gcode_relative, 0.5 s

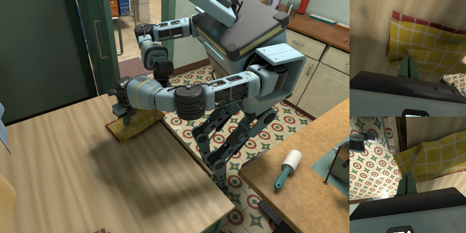R 410 -69 243, 15 -12 -98, 91 41 9, 2. L 575 13 231, 4 -7 -100, -92 -40 -1, 3. Base. Camera 670 791 974, -29 -68 -68, -93 36 4

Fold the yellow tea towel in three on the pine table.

T1 G91 G1 X11.4 Y-25.1 Z-18.5 A-5.2 B-1.5 C-0.5 S3.8
T2 G91 G1 X8.2 Y-18.1 Z-10.5 A-2.1 B-1.2 C0.0 S5.7
